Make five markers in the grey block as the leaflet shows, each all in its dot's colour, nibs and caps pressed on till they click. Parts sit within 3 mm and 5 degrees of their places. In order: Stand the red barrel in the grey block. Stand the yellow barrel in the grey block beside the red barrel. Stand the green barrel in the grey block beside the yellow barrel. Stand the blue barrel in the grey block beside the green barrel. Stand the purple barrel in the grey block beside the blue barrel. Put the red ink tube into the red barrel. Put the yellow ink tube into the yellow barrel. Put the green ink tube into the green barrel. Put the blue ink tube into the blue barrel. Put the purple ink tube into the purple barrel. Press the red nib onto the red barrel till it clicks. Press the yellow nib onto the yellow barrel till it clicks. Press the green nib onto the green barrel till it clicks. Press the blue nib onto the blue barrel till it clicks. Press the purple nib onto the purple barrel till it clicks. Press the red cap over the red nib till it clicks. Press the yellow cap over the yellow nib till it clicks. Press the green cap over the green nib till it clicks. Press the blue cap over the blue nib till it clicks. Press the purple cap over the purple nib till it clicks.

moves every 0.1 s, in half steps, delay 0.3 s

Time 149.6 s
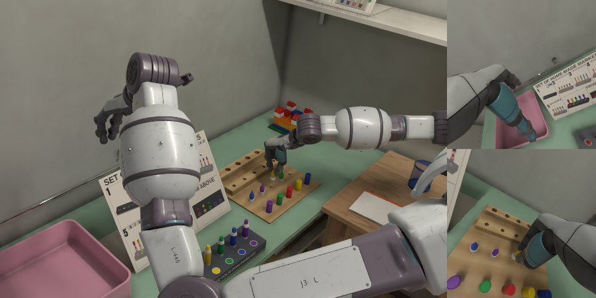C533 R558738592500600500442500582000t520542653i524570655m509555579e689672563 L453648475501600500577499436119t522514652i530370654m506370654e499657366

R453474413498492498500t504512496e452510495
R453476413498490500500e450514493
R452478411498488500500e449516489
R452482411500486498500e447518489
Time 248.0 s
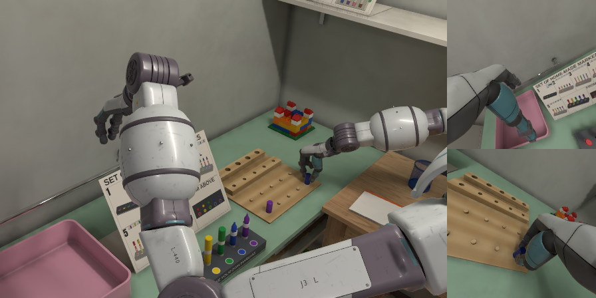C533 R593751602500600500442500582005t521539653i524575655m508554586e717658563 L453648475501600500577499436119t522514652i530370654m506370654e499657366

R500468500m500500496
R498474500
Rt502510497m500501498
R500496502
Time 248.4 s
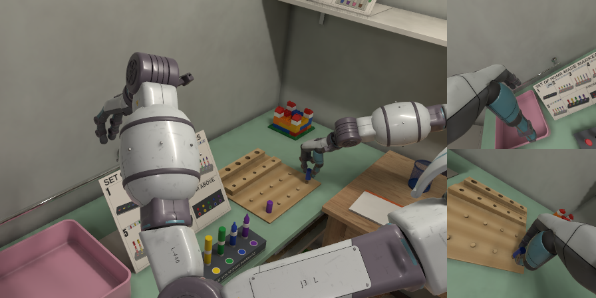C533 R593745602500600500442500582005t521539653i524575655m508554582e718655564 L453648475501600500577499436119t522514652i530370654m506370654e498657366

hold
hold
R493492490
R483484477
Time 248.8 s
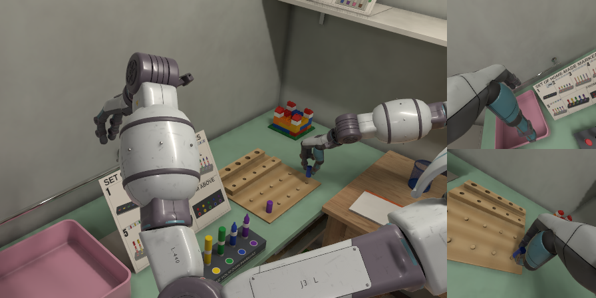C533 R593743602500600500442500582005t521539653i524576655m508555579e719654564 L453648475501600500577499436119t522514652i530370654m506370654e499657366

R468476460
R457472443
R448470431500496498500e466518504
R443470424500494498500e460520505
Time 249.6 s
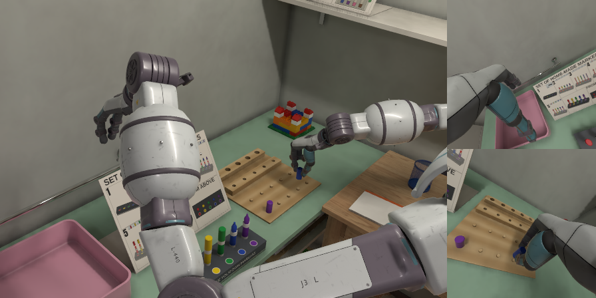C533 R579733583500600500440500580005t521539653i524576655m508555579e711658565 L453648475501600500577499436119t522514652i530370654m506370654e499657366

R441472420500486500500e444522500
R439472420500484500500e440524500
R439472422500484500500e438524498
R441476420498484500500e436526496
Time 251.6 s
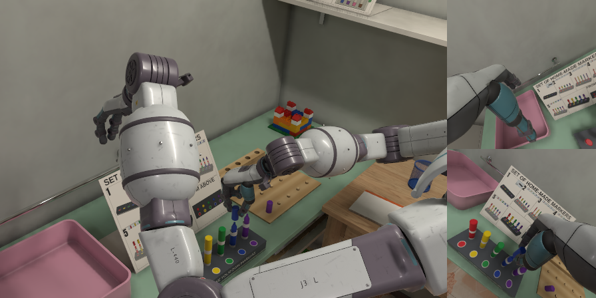C533 R520717505499600500416499554006t521539653i524575655m508555579e642683550 L453648475501600500577499436119t522514652i530370654m506370654e499657366

R500506500500500502500
R500512500
R500520500
R500526500
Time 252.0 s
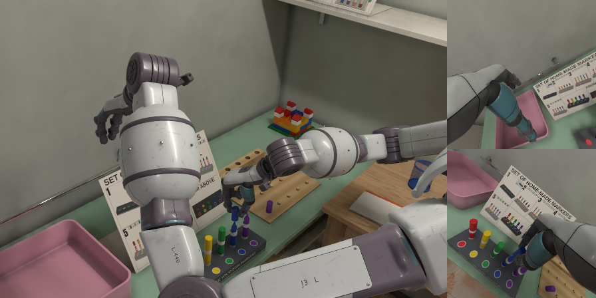C533 R520717505498600500416498554006t521539653i524575655m508555579e642683550 L453648475501600500577499436119t522514652i530370654m506370654e499657366

R500530500
R500528500
R500524500
R502522500
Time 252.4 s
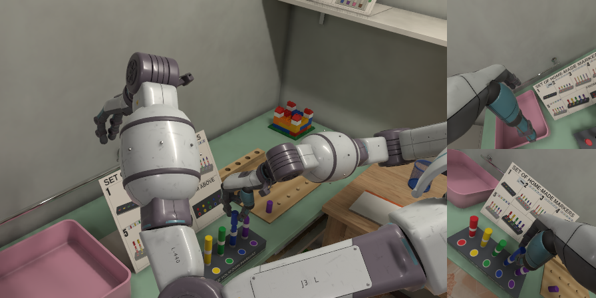C533 R520721505497600500416498554006t521539653i524575655m508555579e643685549 L453648475501600500577499436119t522514652i530370654m506370654e499657366

R502520500e504502500
R500516500
hold
R500504500
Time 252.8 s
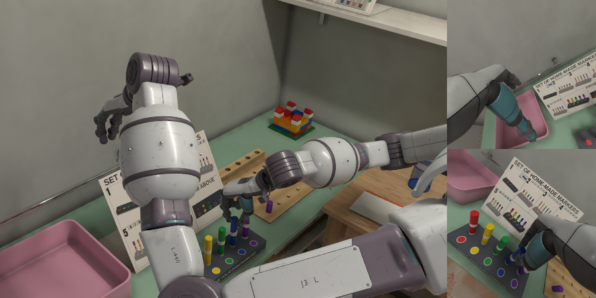C533 R520727505497600500416498554006t521539653i524575655m508555579e645687548 L453648475501600500577499436119t522514652i530370654m506370654e499657366

hold
hold
hold
R500506502t503517495i503482494m500500501
R500510502t504529490i505471488m500500502
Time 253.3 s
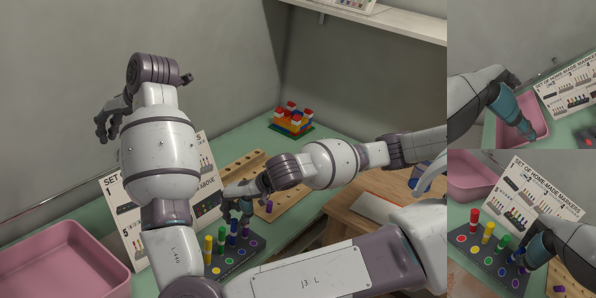C533 R520728505497600500416497554006t521539653i524575655m508555579e645687548 L453648475501600500577499436119t522514652i530370654m506370654e499657366

R500514500t505534486i507466484m500500501
R500518500t505535486i507465484m500500499
R502522500
R502524500m500501499
R502526500t505535486
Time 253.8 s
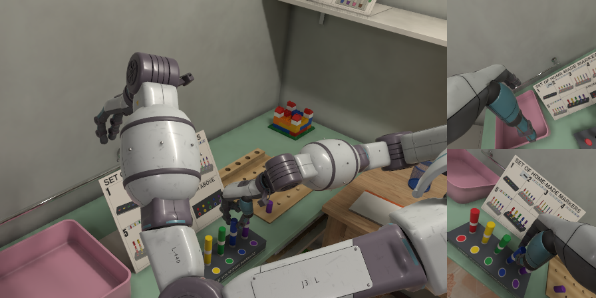C533 R520729505497600500416497554004t521540653i524574655m508555580e645687548 L453648475501600500577499436119t522514652i530370654m506370654e499657366

hold
hold
R498508502
hold
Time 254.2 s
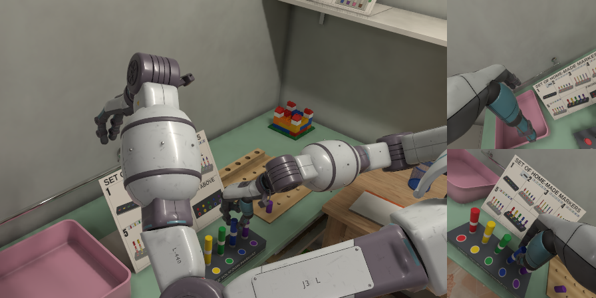C533 R520730505497600500416497554004t520540653i524574655m509556579e646688547 L453648474501600500577499436119t522514652i530370654m506370654e499657366

Rt507533487i506468485
R500504500t507529489i505471488
Rt507526491i505474490
R500502500t507524492i502476490
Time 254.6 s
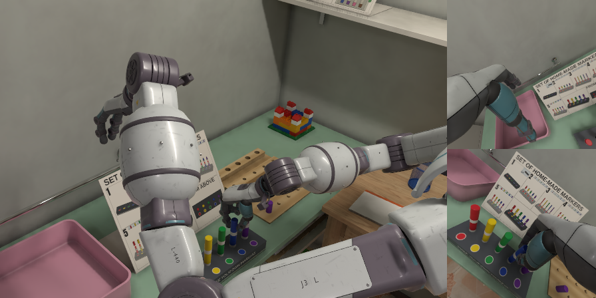C533 R520732505497600501416497554004t518540653i524574655m509556579e646688547 L453648475501600500577499436119t522514652i530370654m506370654e499657366

Rt508523493i499477491
R500496500t508522493i499478491
R500490500i502480492
Rt507522493i502480493
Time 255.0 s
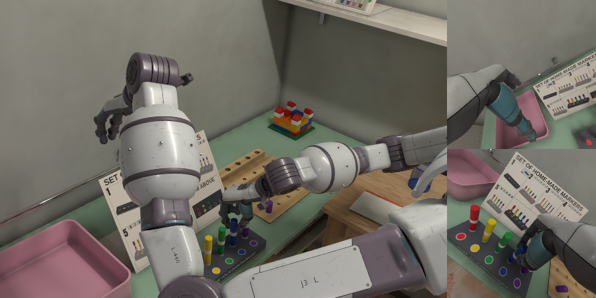C533 R520731505497600501416497554004t518540653i527574655m509556579e646688547 L453648475501600500577499436119t522514652i530370654m506370654e499657366

R500496500i503480493
hold
hold
hold
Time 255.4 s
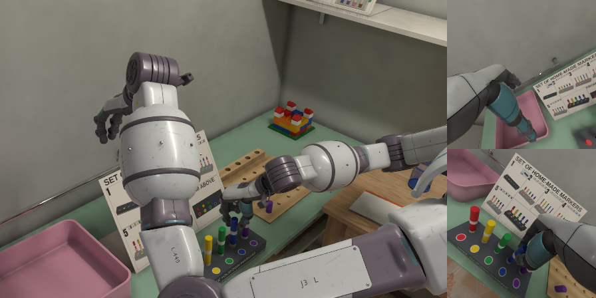C533 R520730505497600500416497554005t521540653i524574655m509556579e646688547 L453648475501600500577499436119t522514652i530370654m506370654e499657366

R500506500t503521494i503480493
R500512500
hold
hold
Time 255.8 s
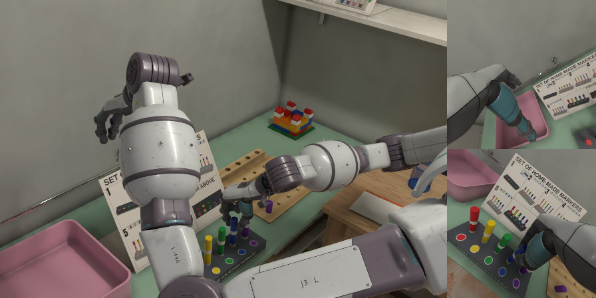C533 R520730506497600500416497554005t522540653i524575655m509556579e646688547 L453648475501600500577499436119t522514652i530370654m506370654e499657366

hold
hold
hold
R500504500t502511497i502490497
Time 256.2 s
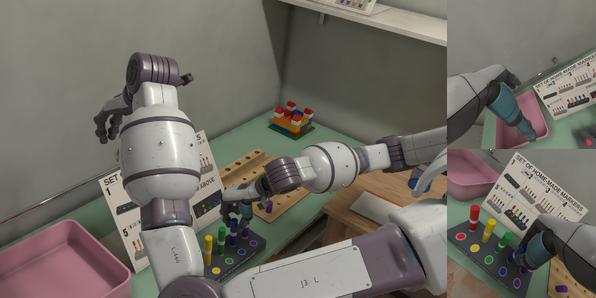C533 R520731506497600500416497554005t521539653i524575655m509556579e646688547 L453648475501600500577499436119t522514652i530370654m506370654e499657366

Rt500499500i500499500
Ri500501500
hold
R500502500t501500500i500501500
Ri500501500
R500500500t500495500i499505500m500500501
R500496500t500491499i499509499m500501504
R500486500t500490499i499511499m500498508e496490508
R500472500t500490500i499511500m500496507
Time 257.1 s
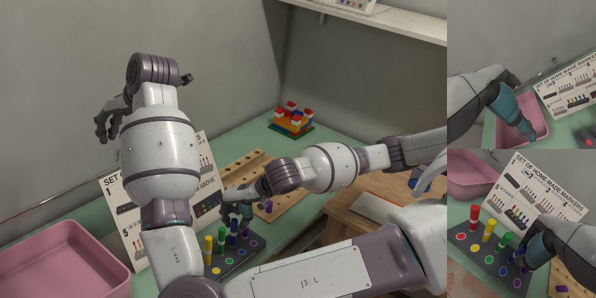C533 R520731505497600500416497554009t522537654i524577655m509556579e646689547 L453648475501600500577499436119t522514652i530370654m506370654e499657366

R502452502t500494500i499507500m500499507
R505440510m500500506
R524454540500504500500
R544482571500510498500e552476535
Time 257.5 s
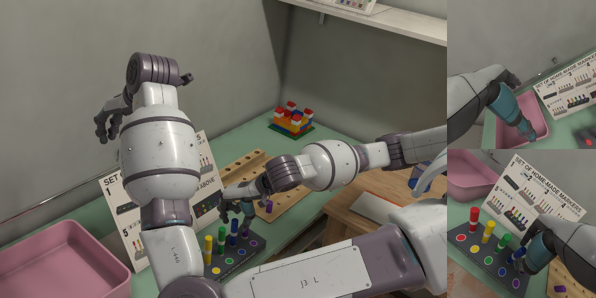C533 R520728505497600500416497554024t521527653i523588655m509554586e645687548 L453648475501600500577499436119t522514652i530370654m506370654e499657366

R555504586500516498500e566480534
R554514590498520498500m500500501e566486526
R555522588498524498500e565494518
R553524585500526498500e559494514
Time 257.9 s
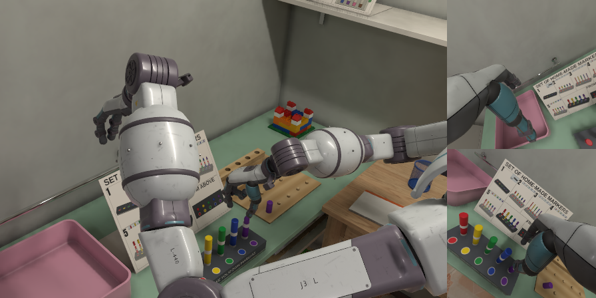C533 R525719513497600501418497557028t521524653i522592655m509554592e650683553 L452648474501600500577499436119t522514652i530370654m506370654e499657366

R551526583500526498500e557492512
R551530583500524498500e556492510
R551538581500520498500e556492510
R549546579500516498500e554492507
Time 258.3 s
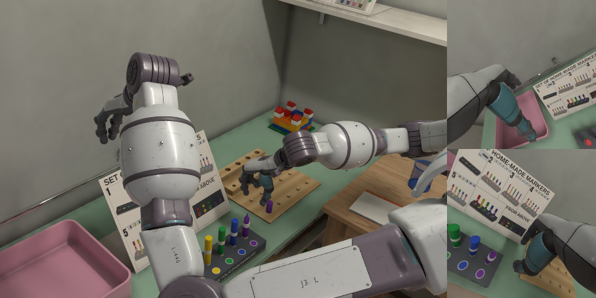C533 R537723533498600500429499570029t521524653i522592655m509554593e665681558 L453648475501600500577499436119t522514652i530370654m506370654e499657366

R542552567502510498500e548494503
R531556550
R518552525
R507538508
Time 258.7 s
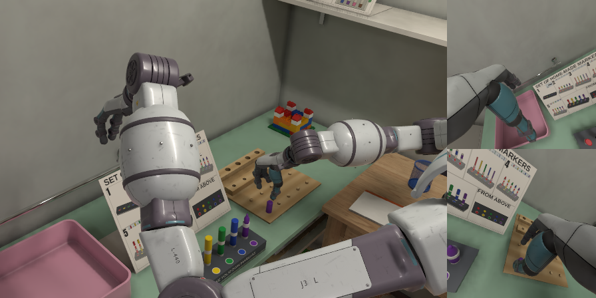C533 R548731551500600499441500581029t521524653i522592655m509554593e677679560 L453648475501600500577499436119t522514652i530370654m506370654e499657366

R502518500
R500506500
hold
hold
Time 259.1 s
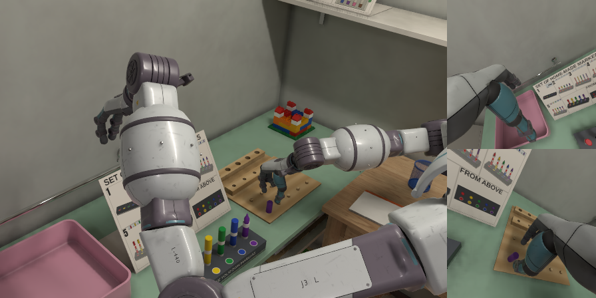C533 R553742558500600500442500581029t521524653i522592655m509554593e683680559 L453648475501600500577499436119t522514652i530370654m506370654e499657366

R500506500t500501500i500499500
R500514498t500504500i500495500
R502524498
R502530498t500504500i500495500
R500530498t500503500i501495500
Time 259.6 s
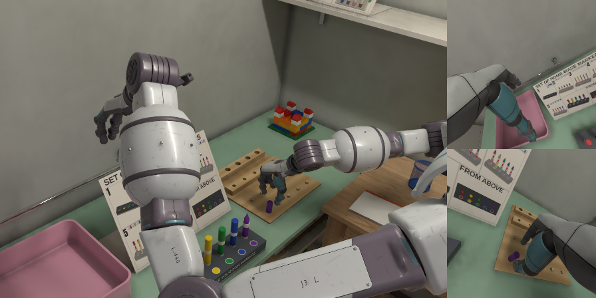C533 R553743558500600500442500581028t521524653i522592655m509554593e683680558 L453648475501600500577499436119t522514652i530370654m506370654e499657366

R500526498t500503500
R500516500t500503500i501495500e498500500
R500508500t500503500i500496500
R500502502t500503500i500496500
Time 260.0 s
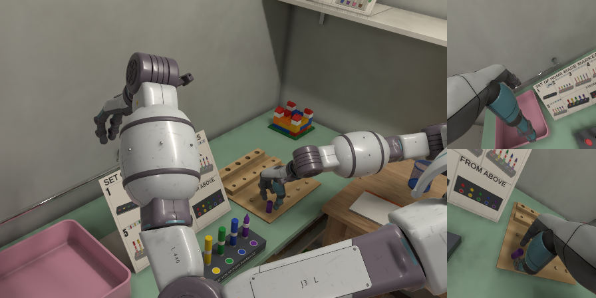C533 R553749557500600500442500581021t522528653i522586655m509554593e683682557 L453648475501600500577499436119t522514652i530370654m506370654e499657366

Rt500504500i500496500
Ri501496500
Rt500504500i501496500
Rt499504500i500496500
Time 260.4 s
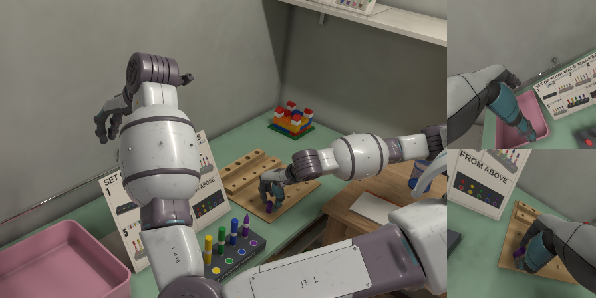C533 R553751557500600500442500581015t522532653i523581655m509554593e683682557 L453648475501600500577499436119t522514652i530370654m506370654e499657366

Ri500496500
R500492500t500501500i500498500
R500482500t501502499i501497499m500500499
R498472500t501506498i501494498m500500497
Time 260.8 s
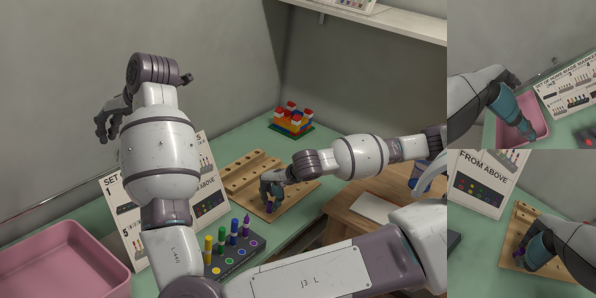C533 R553751557500600500442500581008t522536653i524576655m509554593e683682557 L453648475501600500577499436119t522514652i530370654m506370654e499657366

R498466500t501509498i501492497m500499496
R500468500m500500496
R500476500t501509498m500500496
R500488500m500500496
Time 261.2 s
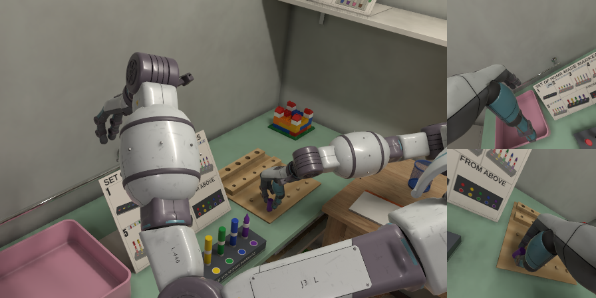C533 R553748557500600501442499581007t521537653i524574655m509554592e683681557 L453648475501600500577499436119t522514652i530370654m506370654e499657366

Rm500500496
Rm500500496
hold
R500498498i501492498m500500496
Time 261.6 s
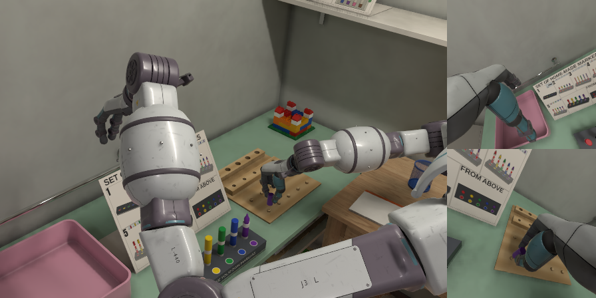C533 R553743557500600500442500581006t521538653i524574654m509554586e683680558 L453648475501600500577499436119t522514652i530370654m506370654e499657366

R497488492
R491476483
R480462467500496500500m500501498e476496504
R469454450498490500500e466494506
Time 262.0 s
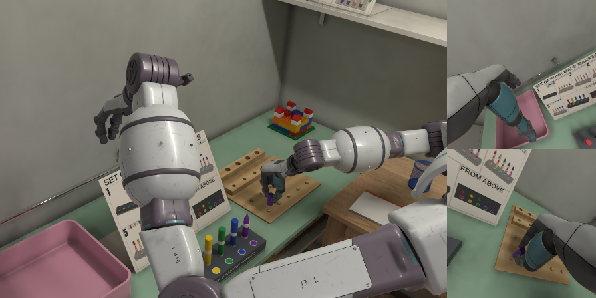C533 R553742557500600500442500581006t521538653i524574654m509554582e683680558 L453648475501600500577499436119t522514652i530370654m506370654e499657366

R462448435498482500500e460496503
R460444429500476498500e458494503
R459446427500470498500e456492503
R459446427500468500500e454490503
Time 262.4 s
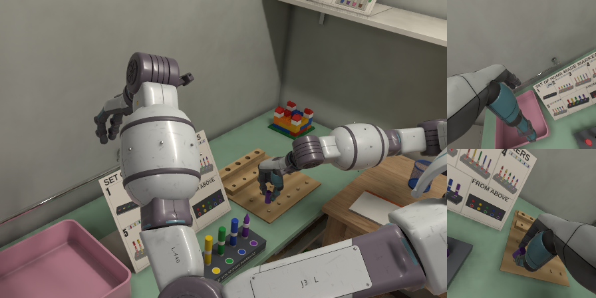C533 R549735550500600500439500579006t521538653i524574655m509555579e678679559 L453648475501600500577499436119t522514652i530370654m506370654e499657366

R459452425500472500500e450494501
R457452425500476500500e442496498
R458458429498484500500
R464472434498490500500
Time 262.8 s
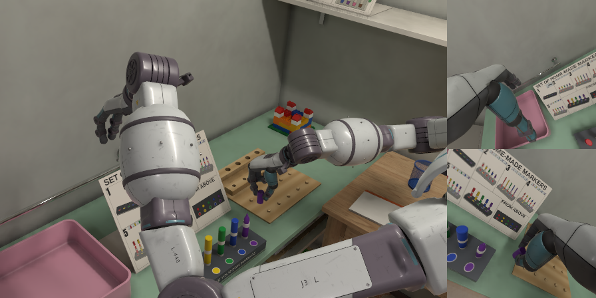C533 R540723535500600501424500565006t521538653i524574655m509555579e669678560 L453648475501600500577499436119t522514652i530370654m506370654e499657366

R475494452
R486510475
R495512492
hold
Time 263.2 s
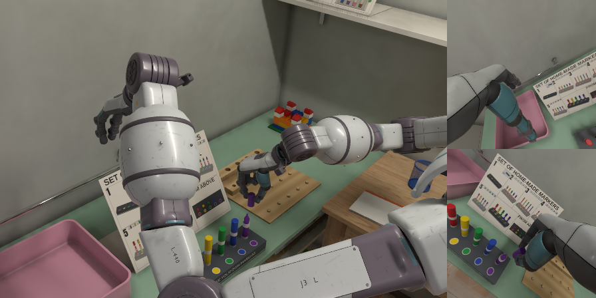C533 R531714519500600501416500554006t521538653i524574655m509555579e656678558 L453648475501600500577499436119t522514652i530370654m506370654e499657366

hold
R500500500
R500502500
R502506500500500502500
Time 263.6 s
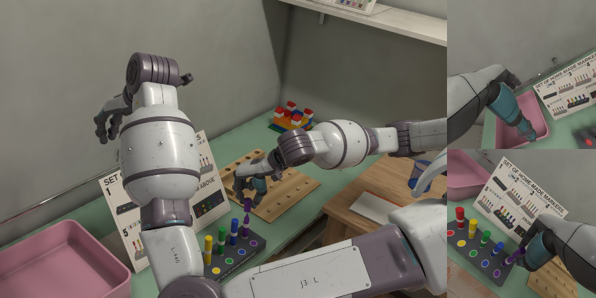C533 R529716516500600501416500554006t521538653i524574655m509555579e653680556 L453648475501600500577499436119t522514652i530370654m506370654e499657366

R504512502
R502520500502500502500
R500526500
R500530500500500502500e508506497
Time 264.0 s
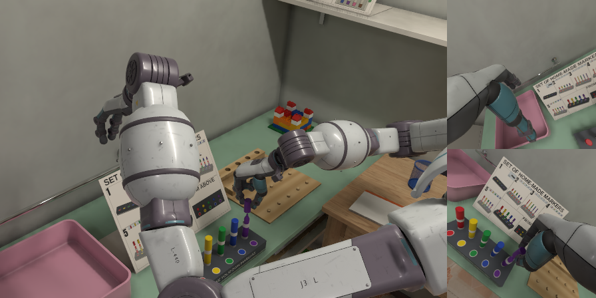C533 R529717516500600501416499554006t521538653i524574655m509555579e654680556 L453648475501600500577499436119t522514652i530370654m506370654e499657366

R500530500e508504499
R500526500
R502522498
R500518500
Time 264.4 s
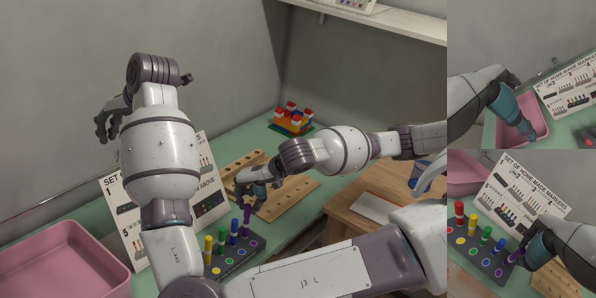C533 R529723516499600501416498554006t521538653i524574655m509555579e655682555 L453648475501600500577499436119t522514652i530370654m506370654e499657366

R500514500
R500508500
R500504500
hold
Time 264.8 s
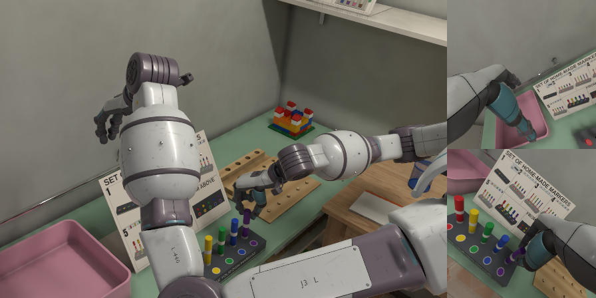C533 R530727516498600501416498554006t521538653i524574655m509555579e657684554 L453648475501600500577499436119t522514652i530370654m506370654e499657366

hold
Rt502511497i502489496m500501501
R500504500t503522493i504478492m500500502
R500508500t504533487i506468485
R500512500m500501500
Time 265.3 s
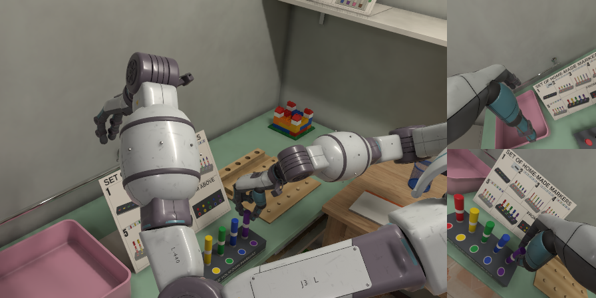C533 R530728516498600501416498554006t521538653i524574654m509555579e657684554 L453648475501600500577499436119t522514652i530370654m506370654e499657366

R500516500t505533487m500501499
R502520500
R502524500t506532488i505468485m500500499
R502526500
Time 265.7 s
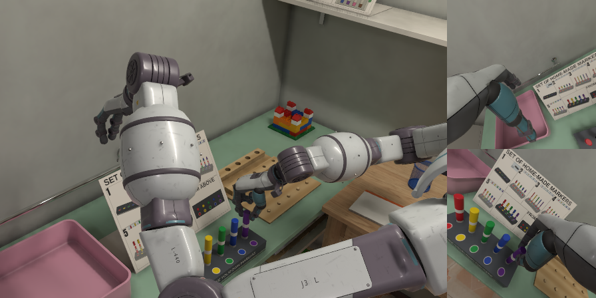C533 R529729516498600501416498554004t520540652i525573654m509556580e657684553 L453648475501600500577499436119t522514652i530370654m506370654e499657366

hold
hold
hold
hold
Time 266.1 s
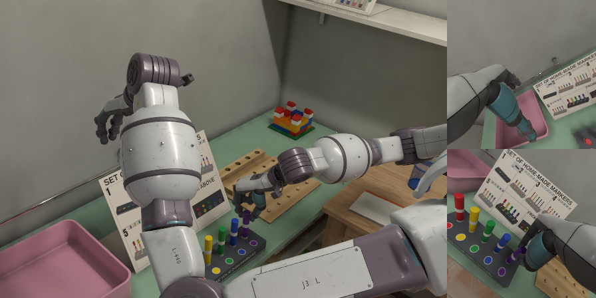C533 R530731515498600501416498554005t520540652i525573654m509556579e657685553 L453649474501600500577499436119t522514652i530370654m506370654e499657366

R502502500
Rt506528490i504472488
R500500500t505525491i503475490
R500498500t505523492i503477491
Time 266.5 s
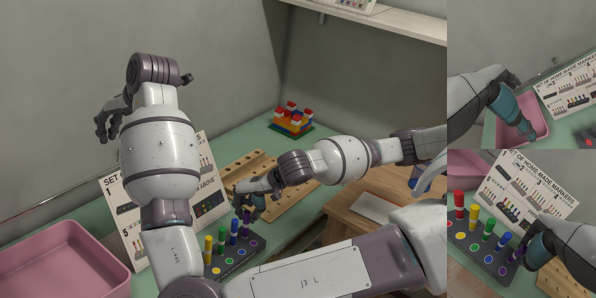C533 R530731516498600501416498554004t519540652i525573654m509556579e657686553 L453648475501600500577499436119t522514652i530370654m506370654e498657366

R500494500t505522493i504479492
R500488500t505521494i504480493
R500490500t504520494
Rt504520494i502481493
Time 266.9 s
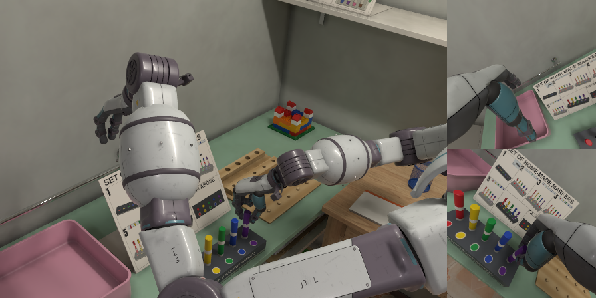C533 R530731516498600501416498554005t519539652i524573654m509556579e658685553 L453648475501600500577499436119t522514652i530370654m506370654e499657366

Ri501482493
Rt504519494
hold
R500504500
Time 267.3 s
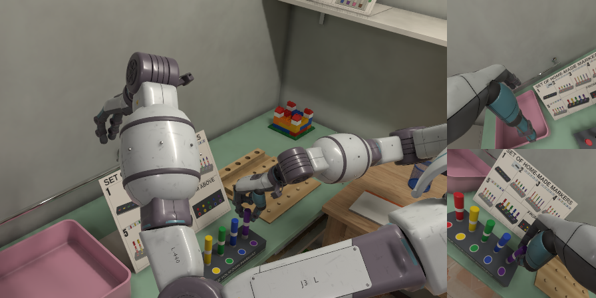C533 R530730516498600501416498554006t519538653i525573654m509556579e657685553 L453648475501600500577499436119t522514652i530370654m506370654e499657366

R500510500i503483494
R500512500
hold
hold
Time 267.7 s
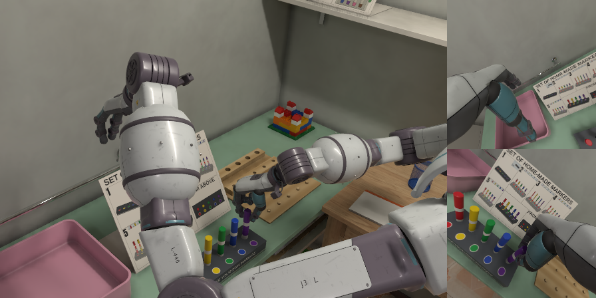C533 R530730516498600501416498554006t519538653i524573654m509556579e657685553 L453648475501600500577499436119t522514652i530370654m506370654e499657366

hold
R500502500t503513496i502488496
Rt501504499i501496499
Rt500499500i500501500
hold
Ri499501500
Rt500499500
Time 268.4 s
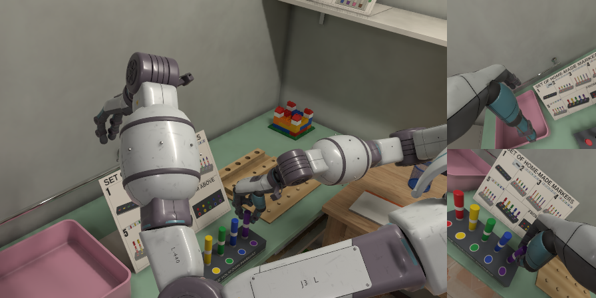C533 R529731516498600501416498554007t519537653i525573654m509556579e658686553 L453648475501600500577499436119t522514652i530370654m506370654e499657366

R500500500t500497500i499503500
R500496500t501493500i499510500m500500502
R500484500t502490500i499514500m500498508e496490508
R500468500t502489500i499514500m500499506e491484511
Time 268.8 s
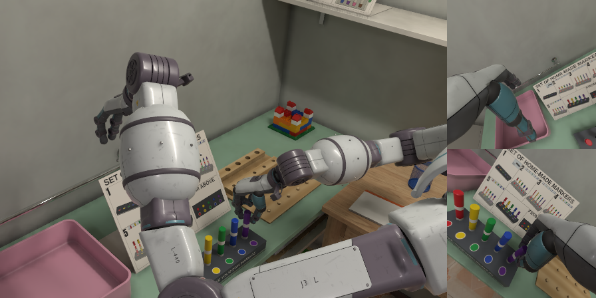C533 R529731516498600501416498554010t519536653i524575654m509556579e658686553 L453648475501600500577499436119t522514652i530370654m506370654e499657366

R500446500i499509500m500499509e489480511
R504432498502500502500m500500507e491480513
R515434491507500512500t500499500m500500506e509486511
R529454480513500521500
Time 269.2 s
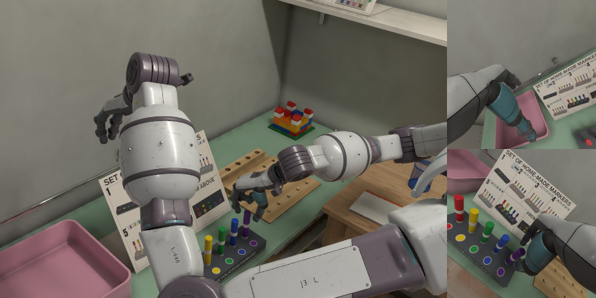C533 R530726516498600501416498554027t521525653i523590654m509555585e657684554 L453648475501600500577499436119t522514652i530370654m506370654e498657366

R540474476516500525500
R544492473518500525500
R544502471518500527500
R544506471516500527500e557522488
